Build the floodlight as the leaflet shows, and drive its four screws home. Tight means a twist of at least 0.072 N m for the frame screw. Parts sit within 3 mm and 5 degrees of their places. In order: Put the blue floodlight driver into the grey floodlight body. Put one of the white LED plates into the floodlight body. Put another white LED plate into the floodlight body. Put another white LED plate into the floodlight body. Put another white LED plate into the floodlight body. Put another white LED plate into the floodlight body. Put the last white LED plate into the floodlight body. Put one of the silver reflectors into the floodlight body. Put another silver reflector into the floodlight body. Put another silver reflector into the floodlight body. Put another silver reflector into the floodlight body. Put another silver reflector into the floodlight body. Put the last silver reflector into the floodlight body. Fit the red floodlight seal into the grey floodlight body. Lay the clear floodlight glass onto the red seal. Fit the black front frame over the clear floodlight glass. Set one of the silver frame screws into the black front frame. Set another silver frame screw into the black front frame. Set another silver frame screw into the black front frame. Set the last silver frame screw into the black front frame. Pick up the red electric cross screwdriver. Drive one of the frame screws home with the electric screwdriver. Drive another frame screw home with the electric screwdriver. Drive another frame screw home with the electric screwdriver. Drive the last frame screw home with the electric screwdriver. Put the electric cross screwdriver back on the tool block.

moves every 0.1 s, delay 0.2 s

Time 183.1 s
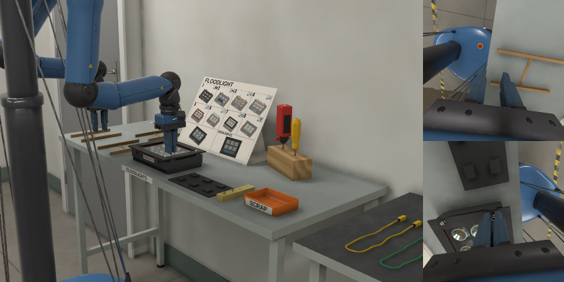C515 R465621667500600500423500437008e406560612 L391618733500600501577500563028e325542690

R500505500
R500503500
R500502500
R500502500
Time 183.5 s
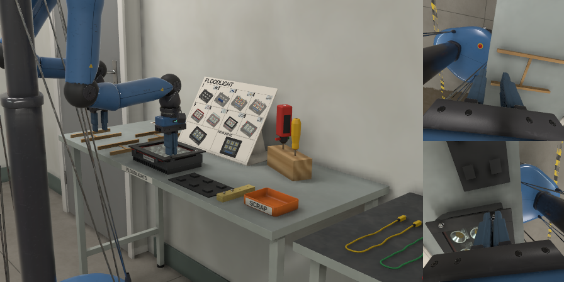C515 R465623667500600500423500437008e406560613 L391618733500600501577500563028e325542690

hold
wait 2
R500500500
R500501500
R500502500
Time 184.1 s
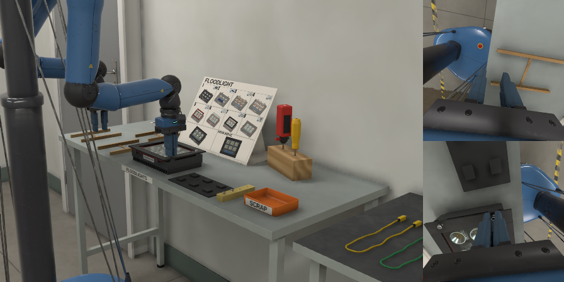C515 R465624667500600500423500437008e406560613 L391618733500600501577500563028e325542690

R500503500500500500510
R500502500500500500508
hold
hold
